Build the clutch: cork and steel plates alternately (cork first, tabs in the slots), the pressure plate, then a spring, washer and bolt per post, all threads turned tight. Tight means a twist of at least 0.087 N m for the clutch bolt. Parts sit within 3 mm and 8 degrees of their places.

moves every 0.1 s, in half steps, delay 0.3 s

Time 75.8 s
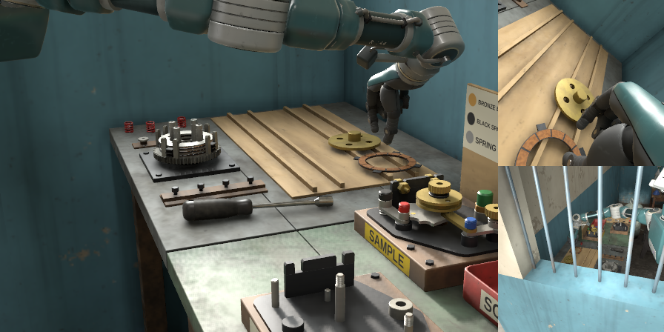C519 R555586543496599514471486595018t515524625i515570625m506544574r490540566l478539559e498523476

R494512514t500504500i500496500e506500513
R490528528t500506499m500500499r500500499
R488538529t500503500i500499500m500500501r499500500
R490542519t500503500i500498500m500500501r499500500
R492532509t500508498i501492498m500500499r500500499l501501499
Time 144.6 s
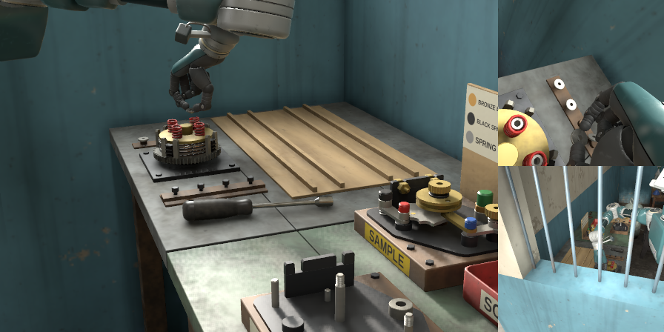C519 R472580572500600500427500568008t518530607i518561608m506545563r490541557l479540552e500519478

R514498453e476488455
R507500478e488488478
hold
R499500501
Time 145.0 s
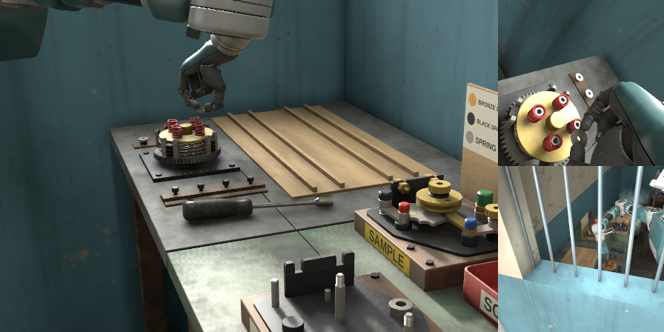C519 R477578557500600500427500568008t518530607i518561608m506545563r490543556l478542551e493516463

hold
R497500500
R492504497496500501500
R486508494493500504500
R485510492494500505500
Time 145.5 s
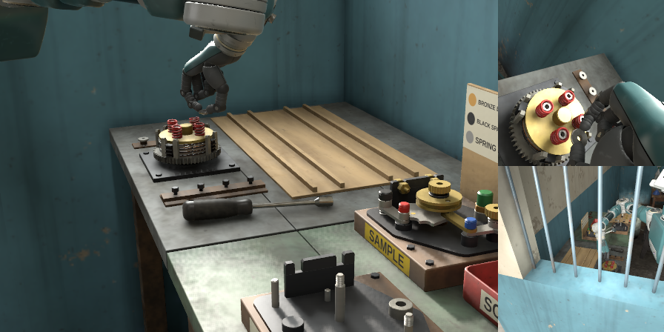C519 R478578556500600500427500568008t518530607i518561608m506545563r490543556l478542551e492516463

R488510492494500505500
R492510497
R494508500499500501500
R497508500
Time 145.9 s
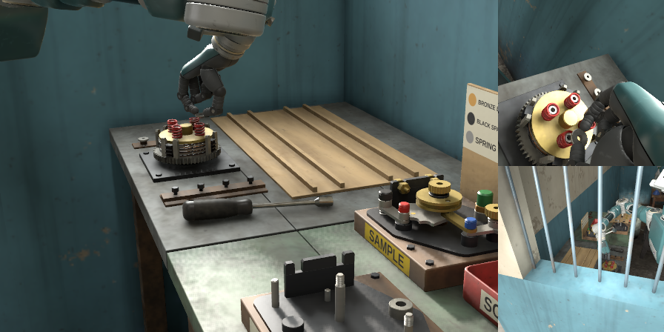C519 R476580554497600496427500568008t518530607i518561608m506545563r490543556l478542551e493516463

R497506500
R499504501
hold
hold
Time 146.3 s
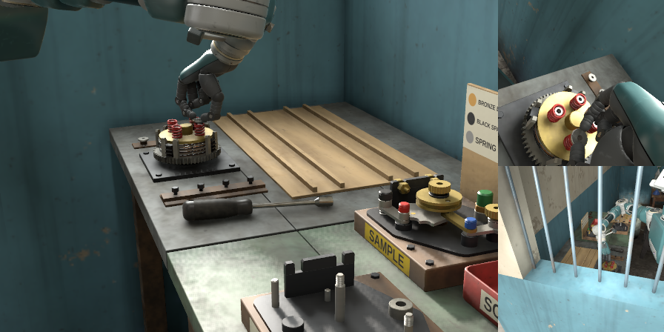C519 R475582554496600495427500568008t518530607i518561608m506545563r490543556l478542551e493517464

R497500500
Rt500503498i501496498
Rt500501499i500498499
Rt500499500i500501500
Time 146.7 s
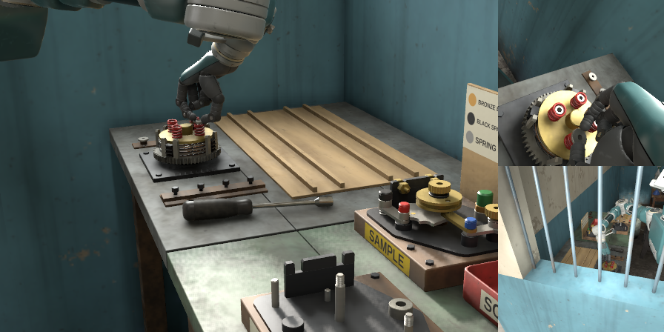C519 R475582554496600495427500568008t518531607i518562608m506545563r490543556l478542551e493517464

Rt500498500i500501500
Rt500497501i500502500
Rt499495501i499506500m500499503r500499502l500499501
Rt499495500i499507499m500500506r500496504l500500503
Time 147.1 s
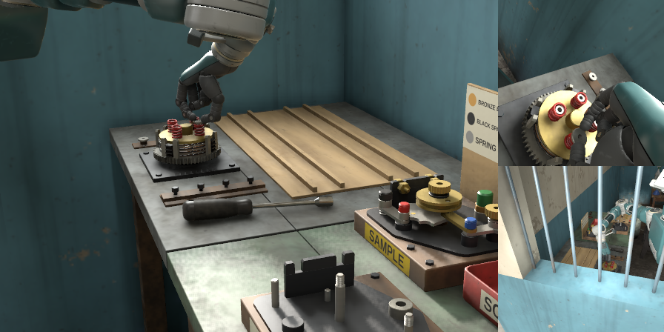C519 R475582554496600495427501568008t518530607i518562608m506545563r490543556l478542551e493517464

Rm500500506r500499505l500499503
Ri500502500m500500506r500499503l501498506
Rm500499505r500501504
Rm500499504l500500503
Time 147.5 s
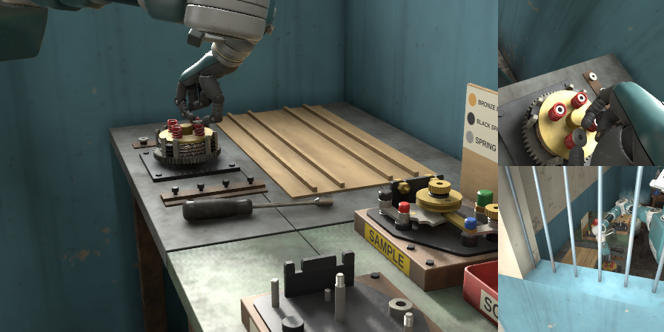C519 R475582554496600495427500568016t517525607i517568608m506544567r490541559l478541553e493517464

Rr500501503l500500502
Rr500500502
Rm500500501
Rr500499501
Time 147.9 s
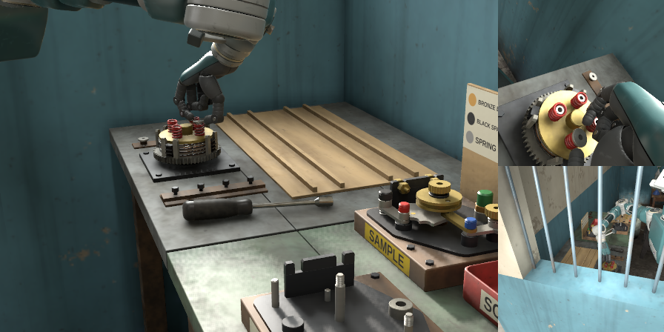C519 R475582554496600495427500568017t517524607i517569608m506543573r490541563l478540558e493517464

Rt500503500i500497500r500499502
Rt501505500i501495500
Ri501495500
Ri500495500
Rt500502500i500495500
Ri501495500
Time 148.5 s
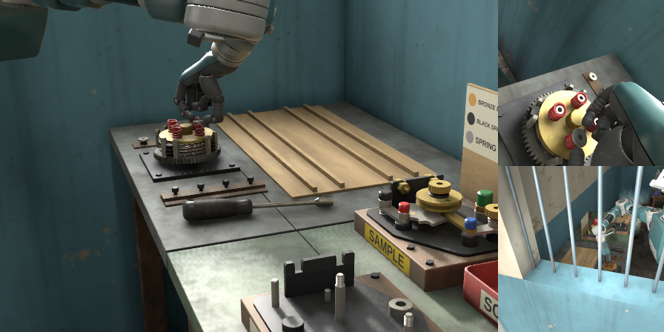C519 R475582554496600495427500568012t517527607i518566608m506543574r490540566l478539559e493517464

Rt500503500i501495500
Rt500503499i500500499
Rt500501499i500498499r500500499
Rt500503498i500495497m500500498r500500497l501500499
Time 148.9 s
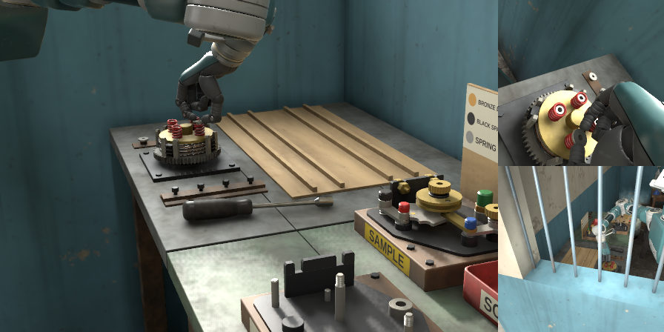C519 R475582554496600495427500568008t518530607i518561609m506543574r490540566l478539559e493517464

Rt500503498i501494497m500500497l501500497
Rt500504498i501493497m500500497r500500497
Rm500500497r500500497
Rm500500497r500500497l500500498
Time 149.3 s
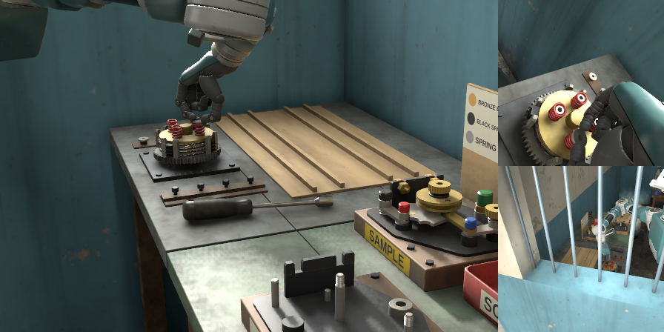C519 R475582554496600495427500568007t518531606i518561608m506543573r490540565l479539558e493517464

Rm500500497r500500497l500500498
Rt500502499i501495498
Rt500501499i500498499m500500501r500500501l500500501
Rt500499500i500501500m500500502
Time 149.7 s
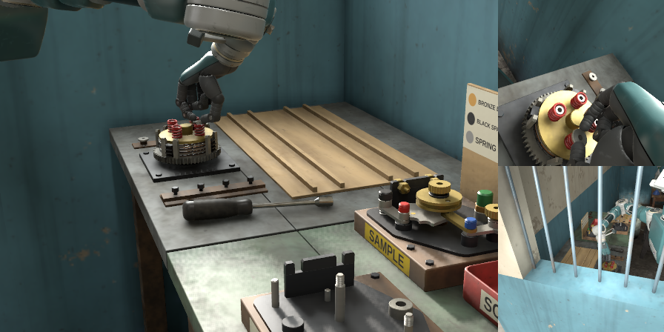C519 R475582554496600495427500568006t518531606i518561609m506543569r491540561l479540555e493517464

Rt500498500
Rt500497501i500502500
Rt499496500i499505499m500500501r500500501l500500501
Rt499494500i499507499m500500502r500500502l500500502
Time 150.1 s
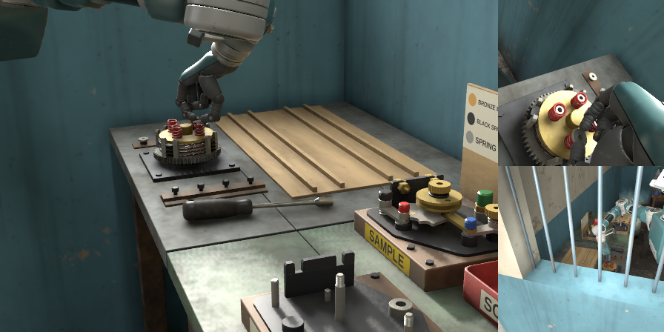C519 R475582554496600495427500568007t518531606i518562609m506543570r491540561l479540556e493517464

Rt499496500m500500503
Rm500500503r500500502l500500502
Rr500500502
Rl500500501
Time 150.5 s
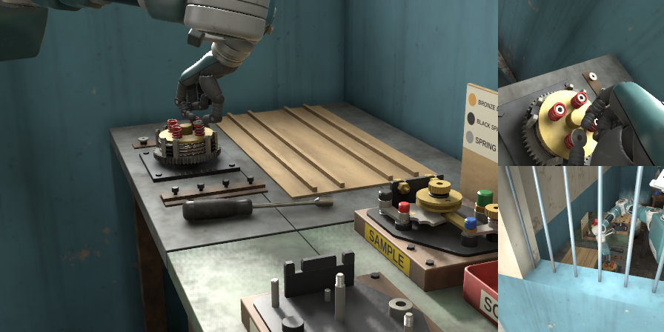C519 R475582554496600495427500568015t517525606i517568608m506543571r491540563l478540557e493517464

Rr499500502l500500501
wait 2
R494482505
R488468516
R475474544501500499500
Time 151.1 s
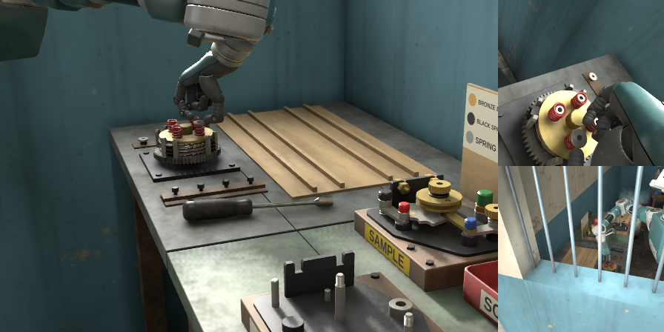C519 R475582554496600495427500568017t517524607i517570608m506543574r490540566l478539559e493517464

R461492570503500497500
R453506585503500497500e537508580
R451514589504500496500
R451522587504500496500
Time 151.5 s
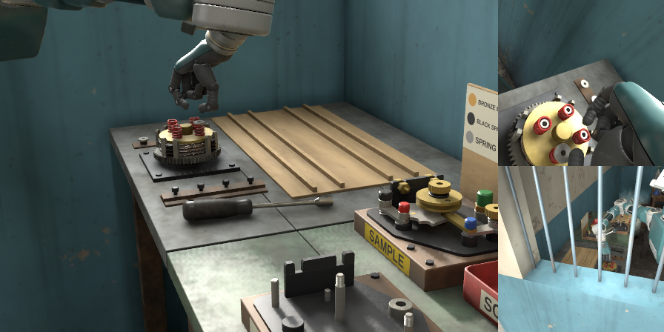C519 R471577562497600496427500568017t517524607i517570608m506543574r490540566l478540559e497517471

R452532581504500496500
R458542573504500496500
R464548565e507528571
R476544543e502524547
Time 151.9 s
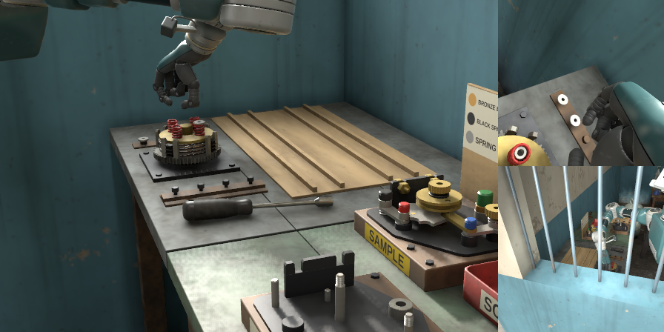C519 R461582581499600498426501568017t517524607i517570608m506543574r490540566l478540559e503521491

R486536520e499518523
R494520505
R496506501501500499500
R499500501
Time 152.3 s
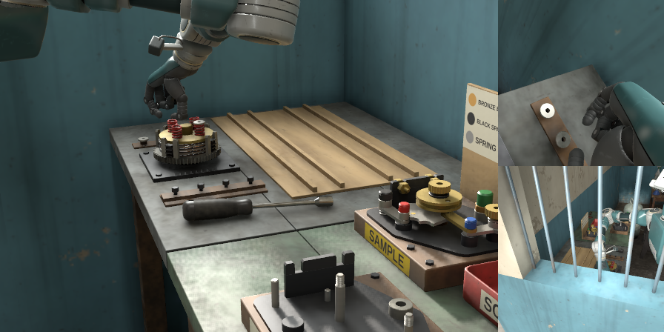C519 R456592591500600499427501568017t517524607i517570608m506543574r490540566l478540559e504526503

hold
R497502500
R495518497
R491532492
R492532494
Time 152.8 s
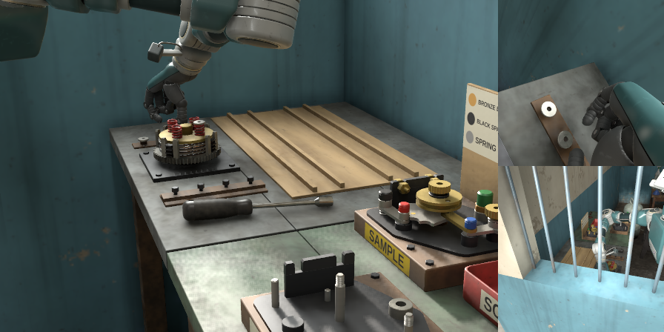C519 R456593591500600500427501568017t517524607i517570608m506543574r490540566l478540559e504526503

R497522500
R499512501
R497504500
hold
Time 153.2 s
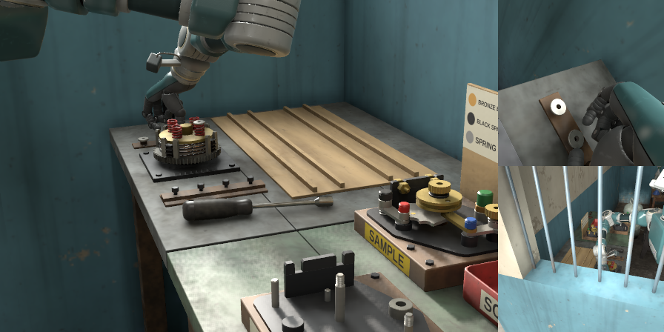C519 R455598590500600500427501568017t517524607i517570608m506543574r490540566l478540559e503530503

R497500500
Rt500503500i500497500
Rt501505500i501495500
Ri501495500
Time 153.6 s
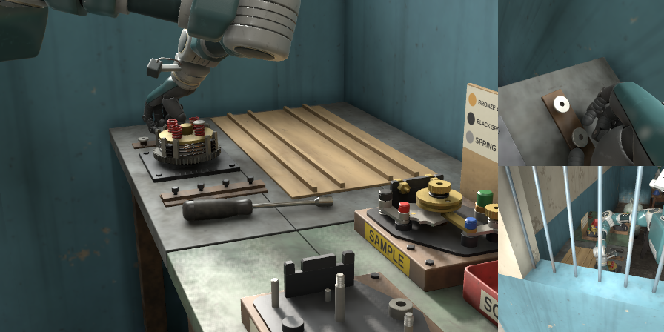C519 R455599590500600500427501568017t517524607i517569608m506543574r490540566l478540559e503530503

Rt500503500i501495500
Ri501495500
Rt499502500i500495500
Rt500502500i500495500
Rt500500499i500499499
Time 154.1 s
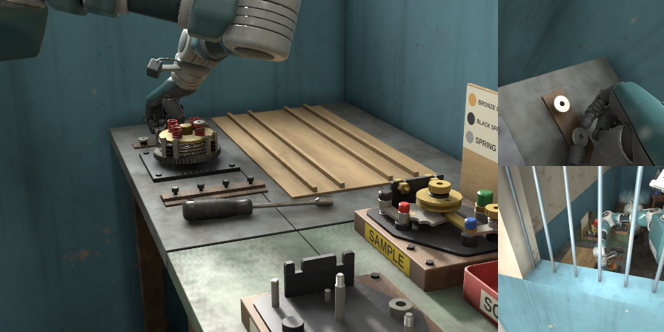C519 R455599590500600500427501568009t518529607i518563608m506543574r490540566l478540559e503530503

Rt501502498i501498498m500500499r500500498l501500499
Rt501504497i501497498m500500497r500500497l501500497
hold
Rt500505498i500495499m500500497r500500497
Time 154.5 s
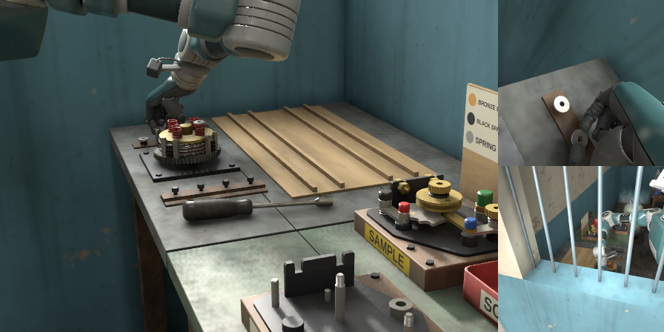C519 R455599590500600500427501568008t517529607i518560608m506543574r490540566l478540559e503530503

Rt500504498m500500497r500500497l501501498
Rm500500497l501501498
Rm500500497r500500497l500500498
R499498501m500500497l500500498
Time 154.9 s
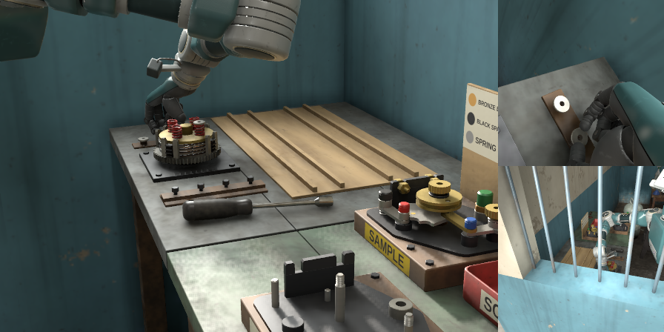C519 R455599590500600500427501568006t518531607i518560608m506543570r490540563l479540556e503530503

R499490501m500500497r500501497l500500498
R499478499
R502460485m500501498r500501498l500501498
R507446466
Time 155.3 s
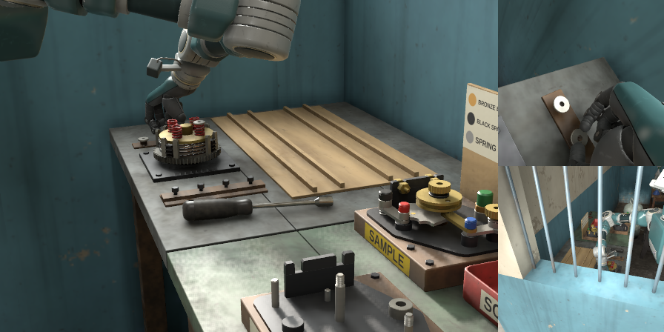C519 R455599590500600500427501568006t517531607i518560608m507543566r490540560l479540554e503530503

R517440441
R523442423501500501500m500501499r500501499l500501499e488460406
R527448414e479460395
R529456412
